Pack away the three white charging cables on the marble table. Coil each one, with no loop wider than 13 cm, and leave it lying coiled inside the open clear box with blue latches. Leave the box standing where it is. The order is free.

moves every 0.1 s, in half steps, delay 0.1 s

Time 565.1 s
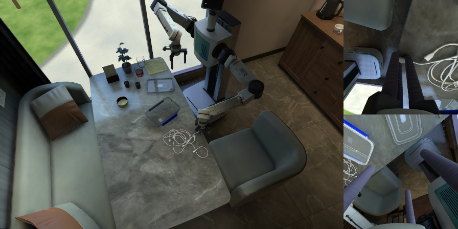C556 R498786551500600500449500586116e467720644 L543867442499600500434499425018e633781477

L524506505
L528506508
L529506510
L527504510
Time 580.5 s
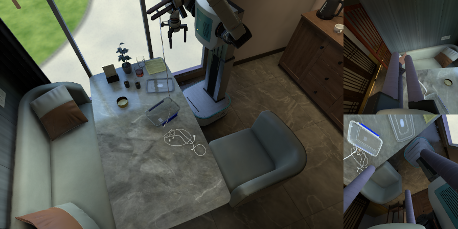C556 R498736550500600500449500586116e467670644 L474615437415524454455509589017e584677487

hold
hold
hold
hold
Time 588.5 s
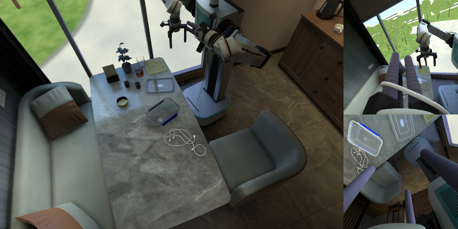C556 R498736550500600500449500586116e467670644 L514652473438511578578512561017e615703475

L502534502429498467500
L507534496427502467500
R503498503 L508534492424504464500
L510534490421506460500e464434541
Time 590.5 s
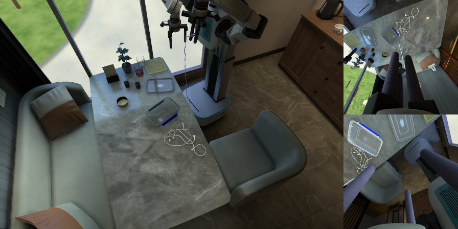C556 R498736550500600500449500586116e467670644 L522670466486599490518493402017e604669493

L504496501488576492500
L504496499490578492500
L502496498490578492500
L500496498488578492500
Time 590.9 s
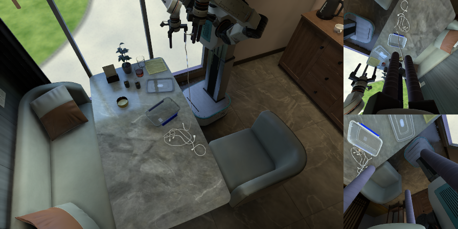C556 R498736551500600500449500586116e467670644 L522670465486599490460485410017e604669493

L500496498488578492500
L500496498488578492500
L498496500488578491500
L498496500488578491500
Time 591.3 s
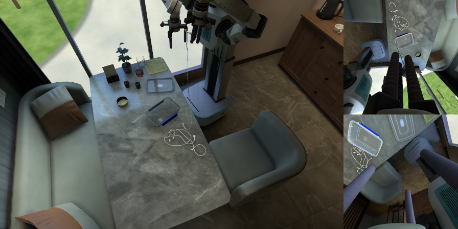C556 R498736551500600500449500586116e467670644 L522669463486599490415483450017e603669493

L498496500488578492500
L496498501490576492500
L496498501490576492500
L497496503488578492500
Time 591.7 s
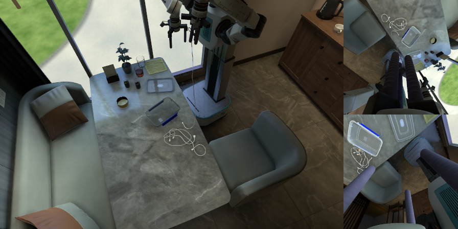C556 R498736551500600500449500586116e467670644 L521669462487599490401487508017e602668493

L497496503488578492500
L495496505488578492500
L495496505488578491500
L495496507488578491500
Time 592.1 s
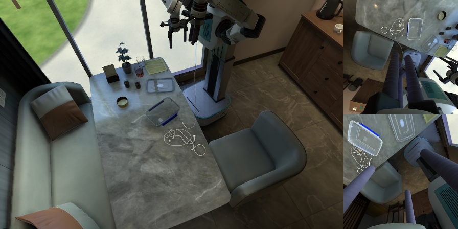C556 R498736551500600500449500586116e467670644 L520669462486598489423496563017e601669493

L496496509490580492500
L496498509490582492500
L498498509488580491500
L498498509488580491500
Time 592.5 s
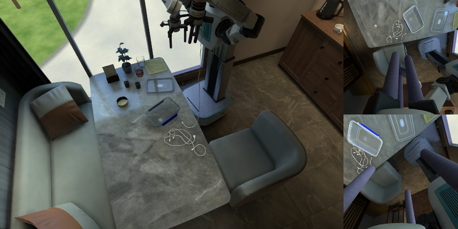C556 R498736551500600500449500586116e467670644 L518669463486598490473506596017e600668493

L498496511488582492500
L498498511490582492500
L500498508492560494500
L501498506495526497500
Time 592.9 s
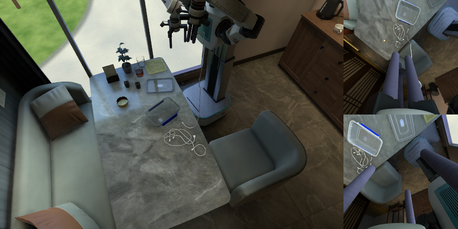C556 R498736551500600500449500586116e467670644 L518669464486598490535515593017e600669493

hold
hold
hold
hold
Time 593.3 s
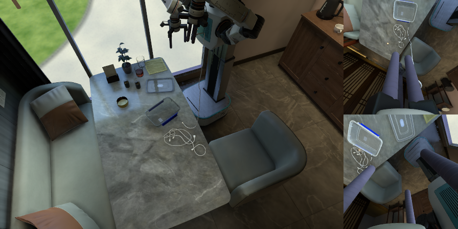C556 R498736551500600500449500586116e467670644 L518669464486598489546516588017e600669493

hold
hold
hold
L500498508509500504500
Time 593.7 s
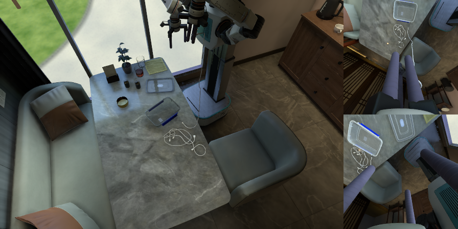C556 R498736551500600500449500586116e467670644 L518669464486598489545516588017e600669493

L496500511523500509500
L491502516545498516500
L484502522567496524500
L481498527585496530500
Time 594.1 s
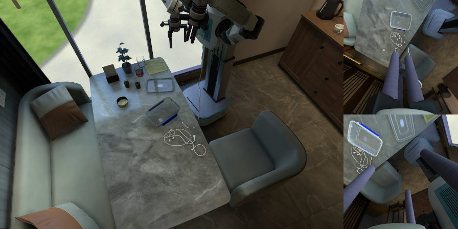C556 R498736551500600500449500586116e467670644 L517669466479598507544503590017e600670491

L480494529597496531500
L483490524597498529500
L484484520593500528500
L486480520593502528500
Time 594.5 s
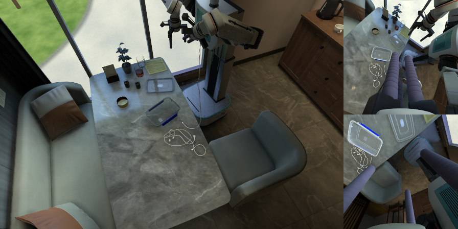C556 R498736550500600500449500586116e467670644 L512669471460565564546454576017e601682483

L489478517594504528500
L494480510595504520500
L495484503592506510500
L496494501585510487500
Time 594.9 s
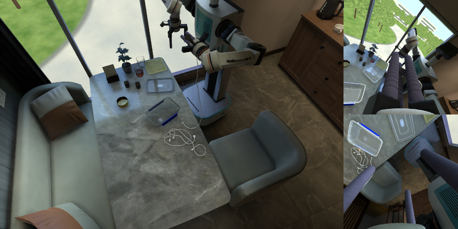C556 R498736551500600500449500586116e467670644 L509665473455501589558425531017e609702474

L497508503573520459500
L500516508557526442500
L502520510543530435500
L504522509535532430500
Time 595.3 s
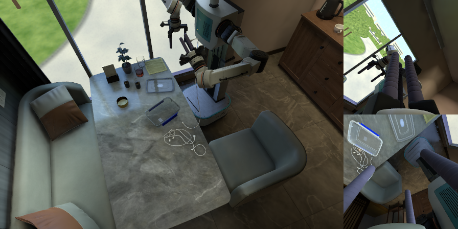C556 R498736551500600500449500586116e467670644 L509667472459463583536409478017e615712473

L504522507533532429500
L504520507531532429500
L504520509531532429500
L506518509533532429500
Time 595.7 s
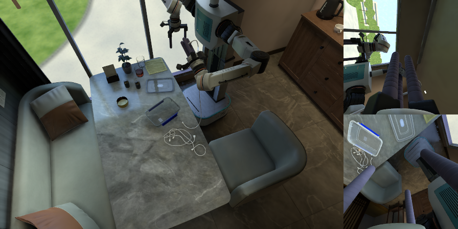C556 R498736551500600500449500586116e467670644 L509672473459463583478415451017e617713473

L508518508535532430500
L508516508534530431500
L508514506532530431500
L506514507532532431500
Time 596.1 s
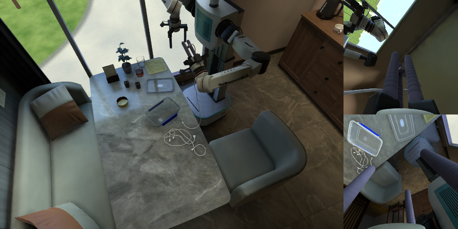C556 R498736551500600500449500586116e467670644 L510676474459462583429456445017e619715473

L506514507532532433500e500494502
L506512507534530433500e502494502
L508510506534530431500
L507512505532532431500
